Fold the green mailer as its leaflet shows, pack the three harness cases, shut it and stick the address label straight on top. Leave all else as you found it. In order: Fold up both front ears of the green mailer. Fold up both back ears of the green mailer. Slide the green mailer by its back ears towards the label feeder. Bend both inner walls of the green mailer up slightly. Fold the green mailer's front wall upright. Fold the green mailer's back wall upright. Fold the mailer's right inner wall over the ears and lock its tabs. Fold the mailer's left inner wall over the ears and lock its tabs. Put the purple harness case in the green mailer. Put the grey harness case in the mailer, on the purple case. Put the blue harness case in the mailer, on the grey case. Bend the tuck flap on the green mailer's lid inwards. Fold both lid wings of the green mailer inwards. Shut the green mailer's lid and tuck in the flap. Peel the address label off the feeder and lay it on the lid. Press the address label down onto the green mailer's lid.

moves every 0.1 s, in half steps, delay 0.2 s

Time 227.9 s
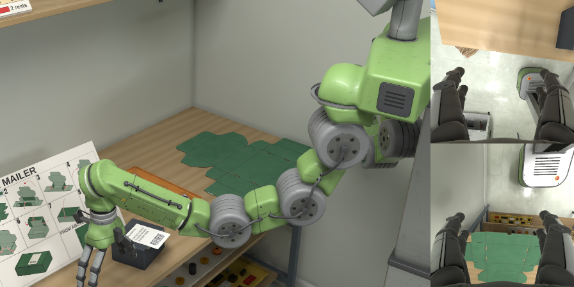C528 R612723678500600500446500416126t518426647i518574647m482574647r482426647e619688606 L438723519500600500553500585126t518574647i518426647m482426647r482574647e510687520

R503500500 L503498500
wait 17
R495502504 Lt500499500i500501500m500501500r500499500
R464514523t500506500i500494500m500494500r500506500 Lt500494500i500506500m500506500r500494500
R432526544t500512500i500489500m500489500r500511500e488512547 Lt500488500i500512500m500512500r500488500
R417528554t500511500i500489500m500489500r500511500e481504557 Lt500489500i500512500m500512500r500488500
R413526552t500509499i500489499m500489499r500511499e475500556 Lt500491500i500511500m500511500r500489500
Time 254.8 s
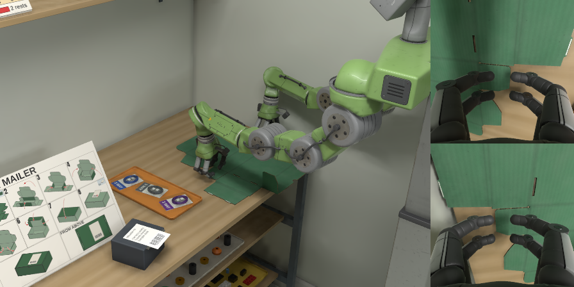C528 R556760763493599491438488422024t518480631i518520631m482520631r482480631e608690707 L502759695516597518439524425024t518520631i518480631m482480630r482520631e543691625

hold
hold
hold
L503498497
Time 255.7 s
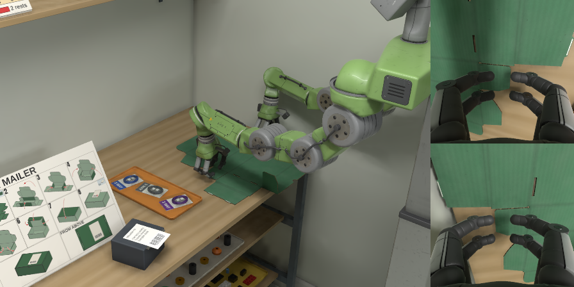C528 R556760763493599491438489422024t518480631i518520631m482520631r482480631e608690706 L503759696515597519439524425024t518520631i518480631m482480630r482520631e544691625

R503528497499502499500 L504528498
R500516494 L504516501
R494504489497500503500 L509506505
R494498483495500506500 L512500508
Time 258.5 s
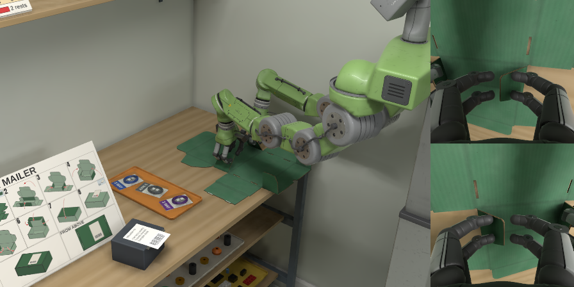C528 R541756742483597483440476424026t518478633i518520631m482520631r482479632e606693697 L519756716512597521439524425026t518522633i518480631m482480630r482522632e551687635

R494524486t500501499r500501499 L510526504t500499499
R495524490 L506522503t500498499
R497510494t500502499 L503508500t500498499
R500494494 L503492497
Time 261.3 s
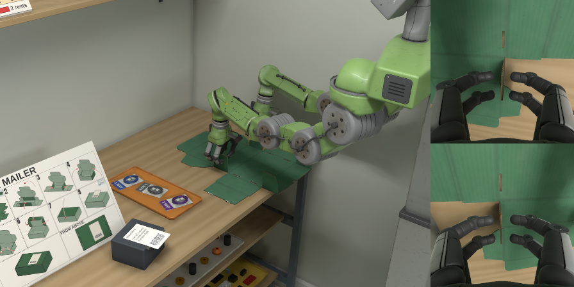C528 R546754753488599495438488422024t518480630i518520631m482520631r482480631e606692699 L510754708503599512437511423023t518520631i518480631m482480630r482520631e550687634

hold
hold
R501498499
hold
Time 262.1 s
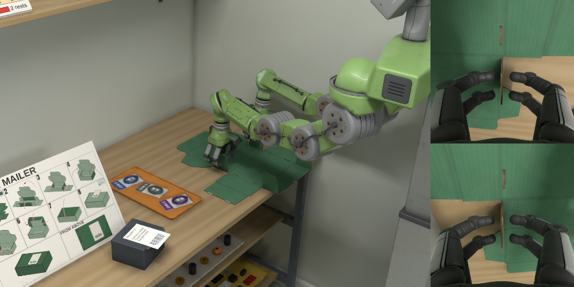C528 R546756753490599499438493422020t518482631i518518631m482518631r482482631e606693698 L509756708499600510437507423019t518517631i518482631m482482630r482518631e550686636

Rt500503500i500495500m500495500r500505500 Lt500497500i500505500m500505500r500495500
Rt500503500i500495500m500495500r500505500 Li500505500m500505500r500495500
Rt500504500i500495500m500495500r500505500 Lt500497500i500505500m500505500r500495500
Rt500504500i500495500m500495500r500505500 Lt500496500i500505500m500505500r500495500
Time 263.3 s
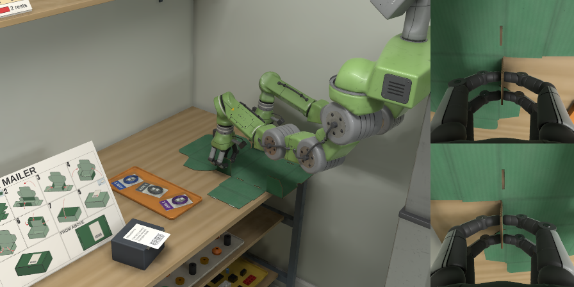C528 R548756745490599499438493422000t518493630i518507630m482507630r482492631e609699692 L512756700499599510438507422000t518507630i518493631m482493630r482507630e554693629

R475498447 L473500446
R468500449 L466500448
R465498449 L464498448
R464496451 L462498449
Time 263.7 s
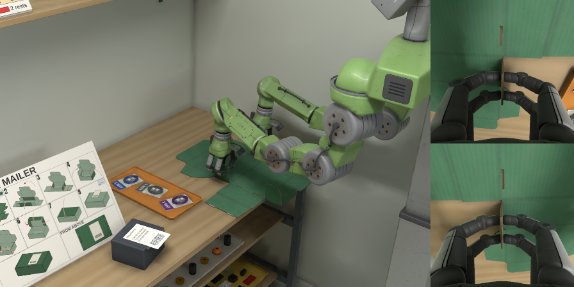C528 R545756733490599499438493422000t518493630i518507630m482507630r482492631e610702685 L509756688499599510438508422000t518506630i518493630m482493630r482507630e555699620

R465498455 L465498452
R468498460500498500500 L470498459
R476496467 L476498470
R483496480 L483498480
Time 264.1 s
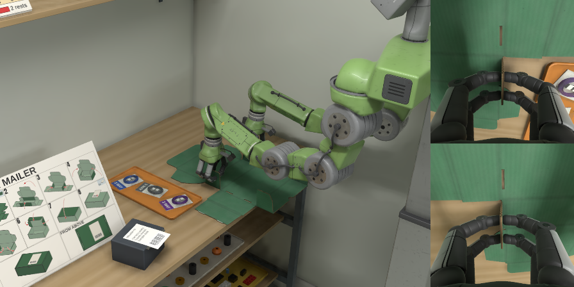C528 R537756723490599499438493422000t518493630i518507630m482507630r482493631e607702681 L501756678499599510438508422000t518506630i518493631m482493630r482507630e553701614

R492498490 L492498488
R500498494
hold
hold
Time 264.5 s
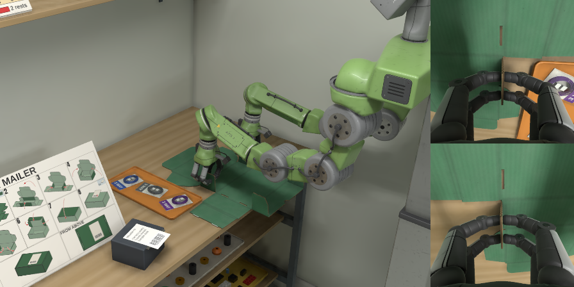C528 R533756719490599499438493422000t518493630i518507630m482507630r482492631e605701679 L497756674499599510438508422000t518506630i518493630m482493630r482507630e551701612

hold
Rt500510493i500483489m500483489r500517489 Lt500491493i500517489m500517489r500484490
Rt500501500i500499500m500499500r500501500 Lt500499500i500501500m500501500r500499500
Rt500499500i500501500m500501500r500499500 Lt500501500i500499500m500499500r500501500
Rt500498500i500502500m500502500 Lt500502500m500498500
Rt500498499i500502499m500502499r500498499 Lt500502499i500498499m500498499r500502499
Rt500497499i500502499m500502499r500498499 L501498499t500503499i500498499m500498499r500502499
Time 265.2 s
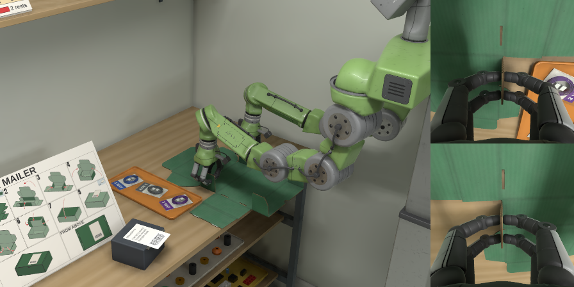C528 R534756719490599499438493422000t518492631i518508631m482507631r482492631e605701679 L497756674499600510438507422000t518508631i518492631m482492631r482508631e551701612

Rt500492500i500509500m500509500r500491500 Lt500508500i500491500m500492500r500509500
Rt500490501i500511500m500511500r500490500 Lt500510500i500489500m500490500r500511500
Ri500509500 Li500491500
Rt500496500 Lt500504500m500495500
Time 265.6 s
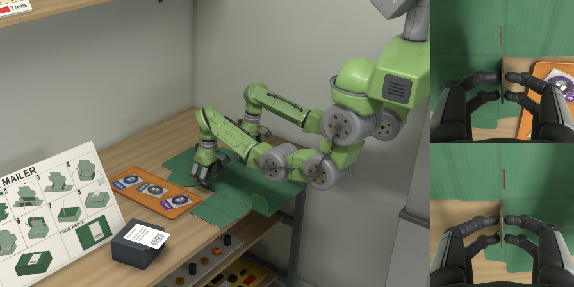C528 R534756719490599499438493422012t518486630i518513631m482513631r482486631e605701679 L497756674499600510438507422011t518514630i518487631m482487630r482513630e551701612

Lr500501500
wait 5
R501496499 L501496499
R501486499e497488503 L501486499e497490503
R501472499e497472503 L501472499e497476503
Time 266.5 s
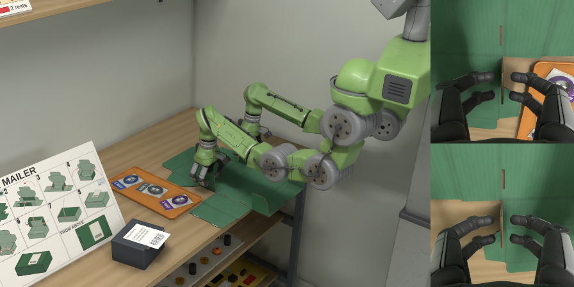C528 R534756719490599499438493422024t518480631i518520630m482520631r482480631e605701679 L497756674499600510438507422024t518520630i518480630m482480630r482520630e551701612

R501460499e497462503 L501460499e497464503
R501450499e496458504 L503450497e497458503
R503454500e497458503 L503452497e497458503
R503460500e497460503 L501460499e497460503
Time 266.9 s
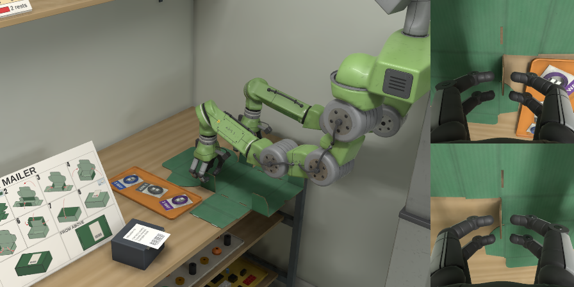C528 R533751719490599499438493422024t518480631i518520630m482520631r482480631e605696679 L497751674499600510438507422024t518520630i518480630m482480630r482520630e551697612

R501462499e497460503 L501462499e497460503
R501460499e497460503 L501460499e497460503
R501462499e497462503 L503460500e497460503
R503462497e497462503 L503462500e497462503
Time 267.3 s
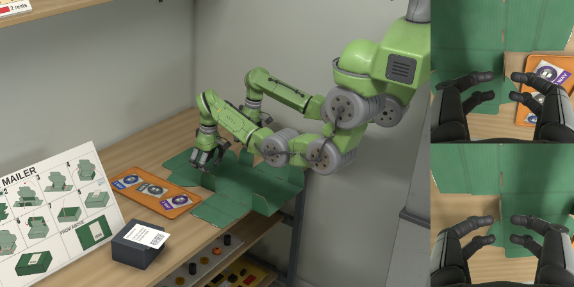C528 R533741720490599499438493422024t518480631i518520630m482520631r482480631e605687679 L497741674499600510438507422024t518520630i518480630m482480630r482520630e551688612

R503462497e497462503 L501464499e497462503
R501462499e497462503 L501462499e497462503
R501464499e497462503 L501462499e499462501
R501462499e497462503 L501462499e499462501
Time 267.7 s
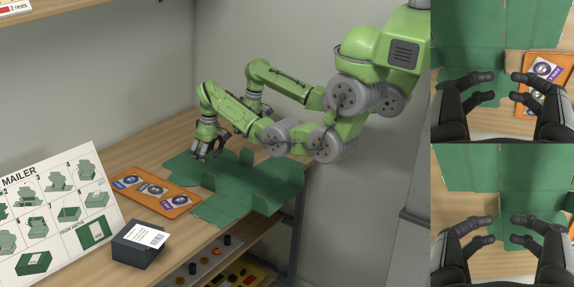C528 R533733719490599499438493422024t518480631i518520630m482520631r482480631e605679679 L497733674499600510438507422024t518520630i518480630m482480630r482520630e551680612

R501462499e497462503 L503462497e497462503
R501464499e497462503 L503464497e497464503
R503470497e497466503 L501470499e497466503
R504482498e499476501 L501484499e497474503
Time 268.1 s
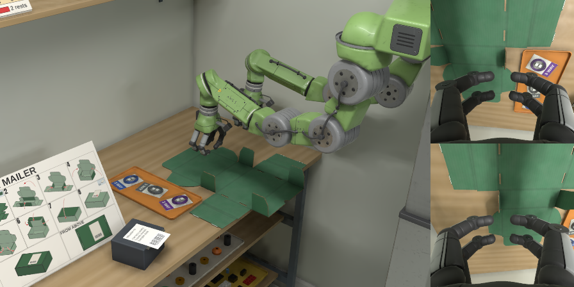C528 R533725719490599499438493422024t518480631i518520630m482520631r482480631e605671679 L497725674499600510438507422024t518520630i518480630m482480630r482520630e551671612

hold
R501500499
hold
hold
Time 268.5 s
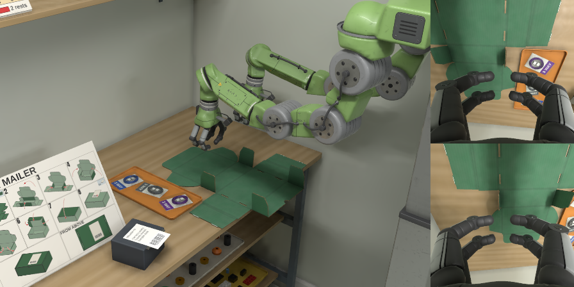C528 R534721719490599499438493422024t518480631i518520630m482520631r482480631e605666679 L497721674499600510438507422024t518520630i518480630m482480630r482520630e551666612

R507500501499500501500 L502500491
R539522511493500502500 L500522459503500494500
R575546522487500505500 L496546424508500488500
R589556524485500505500 L496556410509500487500
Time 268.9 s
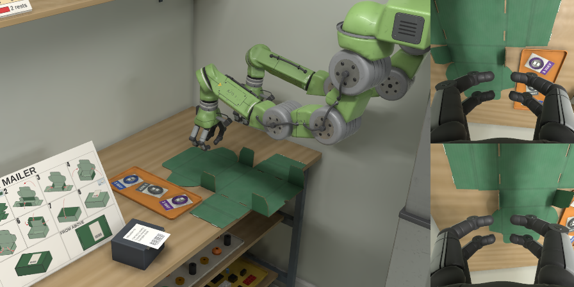C528 R534722720490599498438492422024t518480631i518520630m482520631r482480631e606666679 L497721674499600510438507422024t518520630i518480630m482480630r482520630e552667612

R589556524485500505500 L497556408509502487500
R588558526486500503500 L497558408506502487500
R586562524487500502500 L497562411505500488500
R582566517492500503500 L502568418504500493500
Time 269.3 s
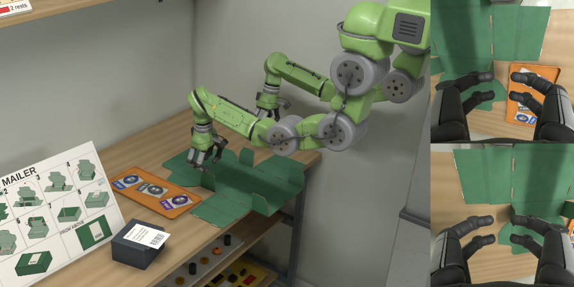C528 R551733725486598488439482423024t518480631i518520630m482520631r482480631e617673681 L496733656509598516438518423024t518520630i518480630m482480630r482520630e553674600

R577572511496500502500 L508572423
R567572504 L511572434500500500500
R555568502 L510568447
R535546500 L507546466
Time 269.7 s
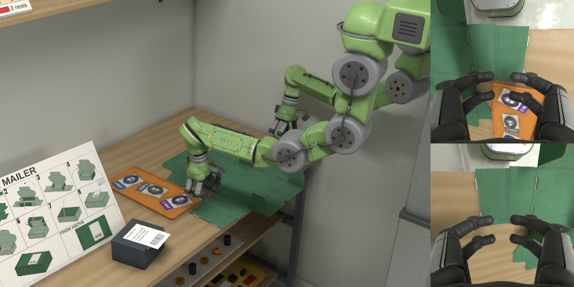C528 R569748729484597481440475424024t518480631i518520630m482520631r482480631e627680680 L497748638515597519439524424024t518520630i518480630m482480630r482520630e556681590

R517522499 L505522483
R506508500 L501506493
hold
hold
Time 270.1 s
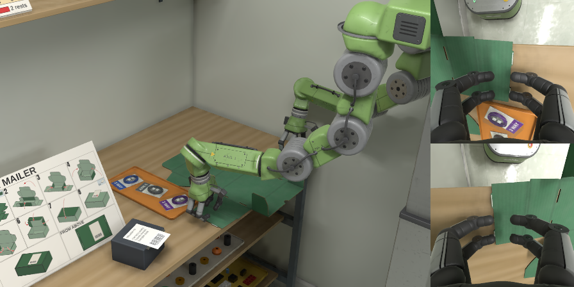C528 R577759729485597481439475424024t518480631i518520630m482520631r482480631e630683679 L498759630515597519439524424024t518520630i518480630m482480630r482520630e559684587

L503498500
hold
hold
hold
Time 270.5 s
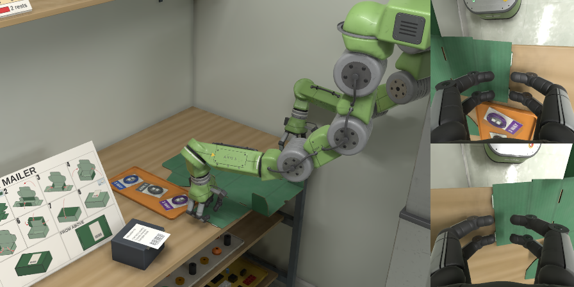C528 R577759729485597481439476424024t518480631i518520630m482520631r482480631e630683679 L498759629515597519439524424024t518520630i518480630m482480630r482520630e559684587

L501498501
hold
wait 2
R501516499 L501518499
R500532500 L500534500501500499500
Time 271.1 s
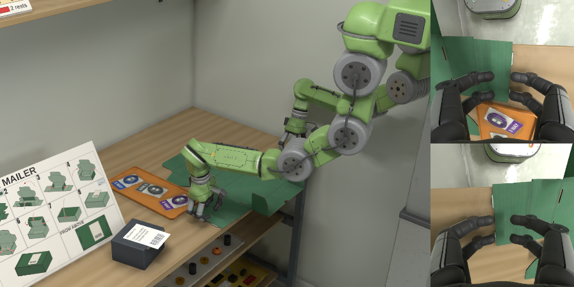C528 R577759729485597481439476424024t518480631i518520630m482520631r482480631e630683679 L498759630515597519439524424024t518520630i518480630m482480630r482520630e559684587

R500528500 L500530500
R499516499 L501516501
R495508493 L509508505
R495502487 L510500509
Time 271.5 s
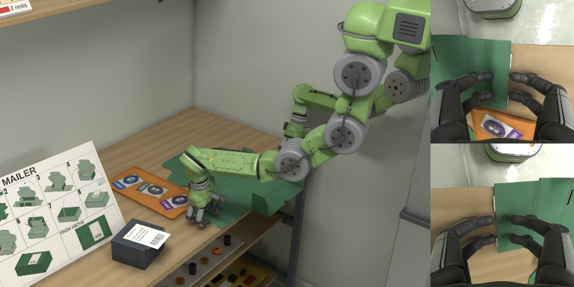C528 R577765729485597481439475424024t518480631i518520630m482520631r482480631e630684680 L498765630516597519439525424024t518520630i518480630m482480630r482520630e557684588

R495500487 L510500507
R497500489501498499500 L510500507500500500500r500499500
R495498490505498494500r500504499 L510498507493500505500
R495492490511500491500t500502500r500506499 L509494508486500509500t500496499
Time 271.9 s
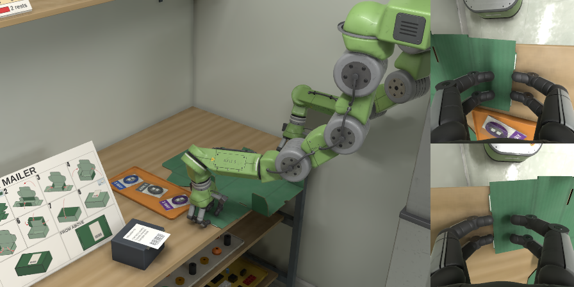C528 R576765728485597482439476424025t518479631i518520630m482520631r482476631e629684679 L499765631515597519439524424026t518522631i518480630m482480630r482522631e558685588

R495488490519500485500t500503499r500508498 L509488508481500515500r500496499
R495486487525500479500i500499500m500499500r500505498 L510484509477500519500t500494498r500494498
R492484485527498479500t500506497i500495498m500495498r500508496 L512484511474500522500i500503499m500503499r500495497
R491486483527498479500t500509495i500491496m500491496r500512494 L512486511471498523500t500492496i500507497m500507497r500491495
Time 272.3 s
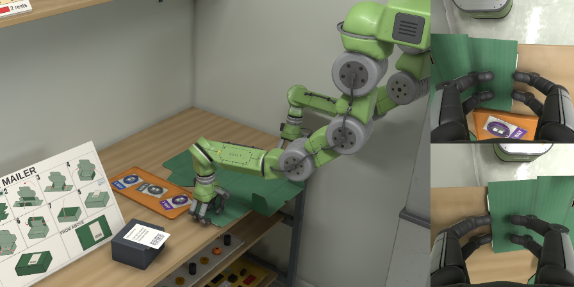C528 R575763727495600493438491422027t518477632i518520630m482520631r482474632e629684676 L500763632506600507438509422028t518524632i518480630m482480630r482524632e561685589

R489488485529500477500t500512494i500488494m500488494r500517492 L512488514471498523500t500489494i500510495m500510495r500487493
R488490484529500477500i500492496 L513490515471500523500i500509496m500509496r500486494
R486492482527500479500t500510496i500497499m500497499r500514494 L515492516474500522500i500504498m500504498r500488495
R485494481527500479500t500507497i500503502m500503502r500510496 L516494518474500522500t500491496i500499501m500499501r500490496
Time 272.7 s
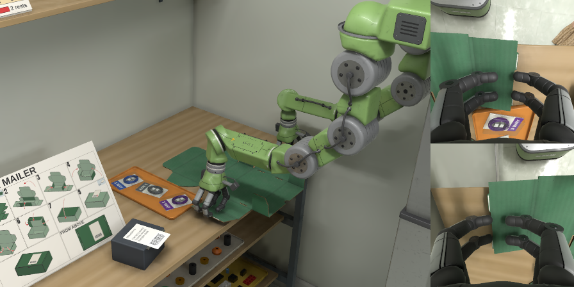C528 R575760726512598515439519423016t518478631i518510626m482510626r482475631e627685670 L500760633489598485439481423021t518524632i518487627m482488627r482523631e565685593

R483496480527498479500t500505497i500506503m500506503r500508496 L516496518473500521500t500493497i500496502m500496502r500492497
R483498480526498480500t500505498i500506503m500506503r500506497 L516498518474500520500t500494498i500495503m500495503r500494498
R488502484516500488500t500505498i500505502m500505502r500506497 L512500514485500513500t500494497i500495502m500495502r500495498
Rt500505498i500504502m500504502r500506498 L508504510496500504500t500494497i500496502m500496502
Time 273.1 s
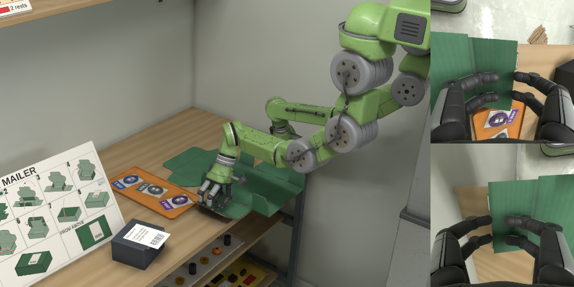C528 R574757725528589535445545430020t518477632i518512627m482512627r482474632e622684667 L502757634472589465445455430021t518524632i518487627m482488627r482524631e567685598

Ri500503501m500504501 Lt500494497i500497501m500497501r500495498
Ri500503501m500503501r500506497 Li500497501m500497501
R497504494497498503500t500505498i500501500r500505498 L504502504503500497500t500495498i500499501m500499501r500496499
R501504501485500511500t500502499i500499500m500499500r500502499 L501504499512500490500t500498499i500501500m500501500r500498499
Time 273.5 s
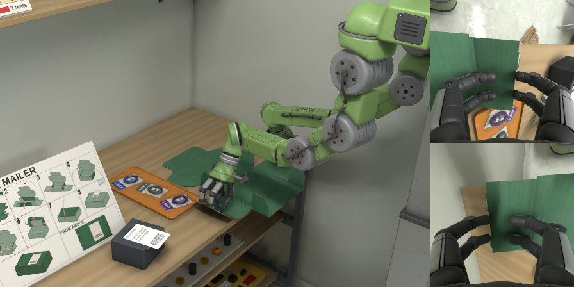C528 R573757724532586540446551433027t518474633i518517629m482517629r482472633e620684666 L502757635469586460446450432027t518526633i518483629m482483629r482526632e568684601

R506504508475500518500t500500499i500499500r500501500 L494506492525500482500t500500499r500500499
R510504512473500524500t500499500i500501500m500500499r500499500 L489504485529500477500t500501499i500500499m500500499r500501499
R515500516473500524500t500496499i500507500m500507500r500495499 L486498479529500477500t500504499i500493500m500493500r500505500
R518486516473500521500t500492499i500513501m500514501r500490505 L486488479527500479500t500507499i500487501m500486501r500510504
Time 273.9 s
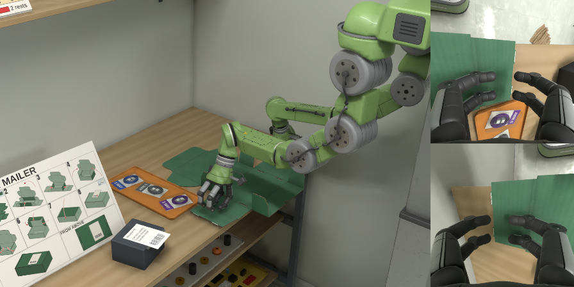C528 R574758725523593528443537427026t518475632i518517629m482517629r482472632e623684667 L501758634478593471442464427027t518526632i518483630m482483630r482526631e567685597

R516472515475500521500t500490503i500518507m500518508r500486512 L489472482525500482500t500509503i500482507m500482507r500514511
R510456501481500518500t500489510i500516512m500515512r500489513 L497456494522500485500t500510509i500482513m500484512r500515514
R505446480487500518500t500491511i500513511m500512511r500493509 L509448508515500487500t500508510m500487511r500508510
R504450455494500519500t500495507r500499503 L521450525507500493500r500501502
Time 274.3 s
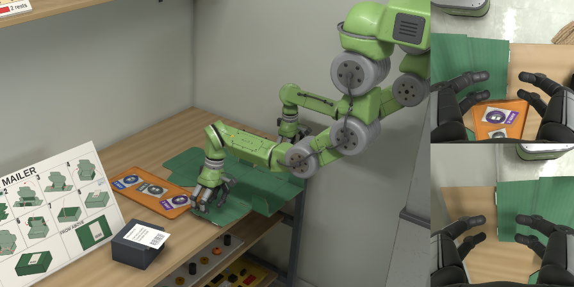C528 R576754728507599510438512422050t519465634i518532634m482532634r482459640e628684670 L499755631492599490438488422050t518535634i518469634m482469634r482538639e566684591

R502460432501500520500i500502502r500502499e550514448 L533462538r500497498e506496511
R502470418505498518500r500504497 L542472546t500501501
R503476408508498518500t500500499 L545476552499500501500t501500500
R500478405508500521500r500501498 L545478555497500503500t500501500
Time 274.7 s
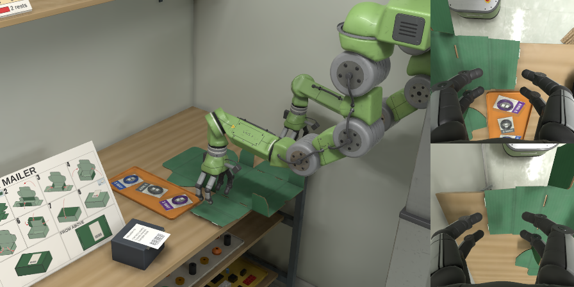C528 R576744717492599507438501422067t519459643i518541642m482541642r482457645e637685663 L504745638496600496438494422065t518540643i518459643m482459642r482541644e566683591

R501478406508500521500 L545482555496500502500
R502480412508498521500 L541482550496500502500
R502484423508498518500 L535484545
R502490448503500511500 L524488530500500500500
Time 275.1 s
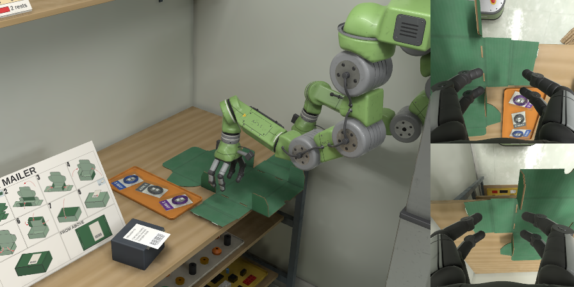C528 R576739697478596514439497421066t519459642i518541642m482541643r482459643e653686649 L514741650494600493438491422066t518541643i518459643m482459642r482541643e569681596

R502494472502500507500 L513494515500500500500
R501498487 L504498504
hold
hold
